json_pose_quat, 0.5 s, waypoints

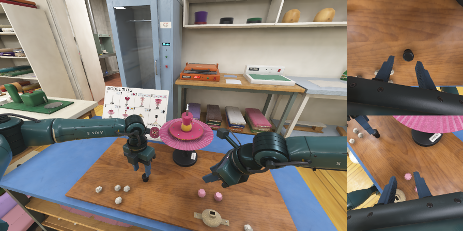R 436 4 145, 22 50 -84, 91 -40 0, 38. L 433 260 73, 0 0 -100, -16 -99 0, 48. Base. Camera 116 27 528, 83 27 -49, 30 -95 0
{"right": {"position": [0.436, 0.004, 0.145], "rotation": [0.156, -0.803, -0.523, -0.239], "gripper": 0.038}, "left": {"position": [0.433, 0.260, 0.073], "rotation": [0.002, 0.997, -0.078, -0.001], "gripper": 0.048}, "base": [0.000, 0.000, 0.000]}

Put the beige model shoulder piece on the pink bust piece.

{"right": {"position": [0.371, -0.042, 0.080], "rotation": [0.279, -0.631, -0.675, -0.261]}}
